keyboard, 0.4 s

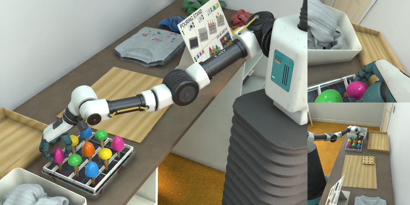R -311 942 1092, 0 100 0, -97 0 -23, 32, tips 15 23 124, 23 69 126, 6 70 125, -10 43 56, -22 41 51. Base. Camera 1025, 0 56 83, 100 0 0

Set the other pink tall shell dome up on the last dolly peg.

> z5 thumb -1 -14 2 index 1 8 1 middle 0 8 2
